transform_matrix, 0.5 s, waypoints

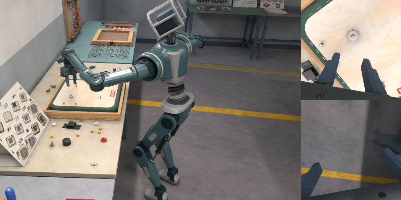R 294 -455 186, 0 0 -100, 71 70 0, 110. L 520 387 185, 1 -1 -100, -26 -96 0, 40. Base. Camera -706 1581 1030, 41 -76 -50, -87 -50 4
right matrix: -0.703 0.711 -0.003 0.294 0.711 0.703 0.000 -0.455 0.002 -0.002 -1.000 0.186; gripper: 0.110
left matrix: 0.964 -0.265 0.011 0.520 -0.265 -0.964 -0.005 0.387 0.012 0.002 -1.000 0.185; gripper: 0.040
base: 0.000 0.000 0.000

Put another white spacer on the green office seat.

right matrix: -0.703 0.711 -0.002 0.293 0.711 0.703 0.000 -0.455 0.002 -0.001 -1.000 0.186
left matrix: 0.965 -0.263 0.007 0.388 -0.263 -0.965 -0.008 0.425 0.009 0.005 -1.000 0.224
